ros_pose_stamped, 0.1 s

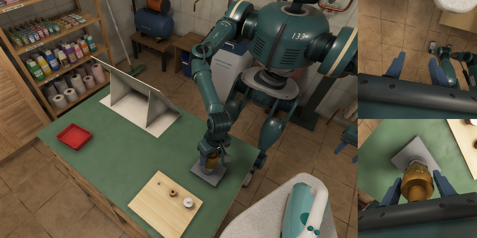R 569 3 104, 0 0 -100, 91 -41 1, 65. L 263 406 131, 0 0 -100, 0 -100 0, 50. Base. Camera 985 157 805, -53 -40 -75, -60 80 1
right_pose: {position: {x: 0.5690, y: 0.0030, z: 0.1037}, orientation: {x: 0.839, y: 0.544, z: 0.001, w: 0.003}}
right_gripper: {position: 0.0652}
left_pose: {position: {x: 0.2631, y: 0.4056, z: 0.1313}, orientation: {x: -1.000, y: 0.002, z: 0.001, w: 0.001}}
left_gripper: {position: 0.0504}
base: {forward: 0.0000, left: 0.0000, turn_left: 0.000}

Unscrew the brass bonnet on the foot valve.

right_pose: {position: {x: 0.5691, y: 0.0030, z: 0.1037}, orientation: {x: 0.947, y: 0.321, z: 0.000, w: 0.003}}
left_pose: {position: {x: 0.2631, y: 0.4056, z: 0.1312}, orientation: {x: -1.000, y: 0.002, z: 0.002, w: 0.001}}
base: {forward: 0.0001, left: 0.0000, turn_left: 0.000}
